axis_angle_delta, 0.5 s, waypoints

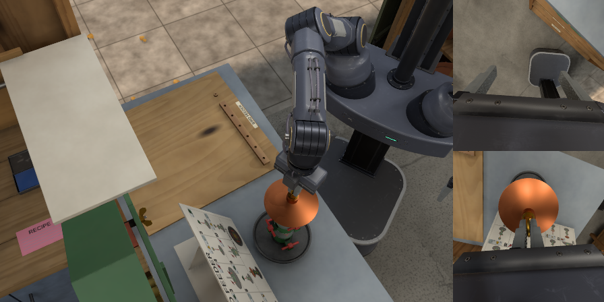R 601 -91 315, 0 0 -100, 16 99 0, 5. L 423 282 301, 0 0 -100, 0 -100 0, 110. Base. Camera 1114 30 1306, -45 -27 -85, -53 85 0

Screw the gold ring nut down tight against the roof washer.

right position: 0.0 0.0 -0.2; rotation: 0.00 0.00 -1.00 28.9; gripper: 0.0
left position: 0.0 0.0 0.0
base: 0.0 0.0 0.0
